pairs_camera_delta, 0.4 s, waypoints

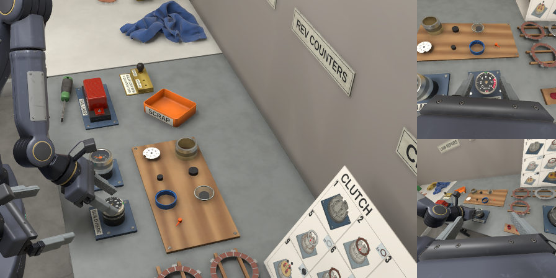R -292 138 1058, 55 -4 84, 64 66 -38, 110. L -227 143 1348, 64 52 57, 16 63 -76, 58. Camera 1044, 4 -77 -64

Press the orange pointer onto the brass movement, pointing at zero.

R: position x=+0 y=-1 z=+1 | L: position x=+11 y=-15 z=-13 rotation rx=+0.4 ry=+0.1 rz=+0.5 grip=-34
